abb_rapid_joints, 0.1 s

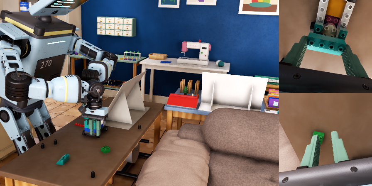R joints 81 45 -75 94 70 -86 -44, 504 -265 112, 0 0 -100, -100 -1 0, 22. L joints 90 -1 -92 86 71 -87 -1, 391 -92 120, 0 0 -100, 100 1 0, 62. Torso joints 464. Base. Camera 1056 -1364 655, -29 92 -28, 95 31 4
T_ROB_R: MoveAbsJ [81.4,45.1,-75.0,93.6,70.2,-86.1,-43.7], vmax, fine, tool0;
T_ROB_R: g_MoveTo 22.3;
T_ROB_L: MoveAbsJ [89.8,-1.4,-92.0,86.2,71.1,-87.3,-0.9], vmax, fine, tool0;
T_ROB_L: g_MoveTo 62.3;
Set_torso [464.3];
Set_base [0.0,0.0,0.0];

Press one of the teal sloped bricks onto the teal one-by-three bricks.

T_ROB_L: MoveAbsJ [89.7,-1.5,-92.1,85.9,71.1,-87.2,-1.1], vmax, fine, tool0;
T_ROB_L: g_MoveTo 52.4;
Set_base [-0.1,0.0,0.0];
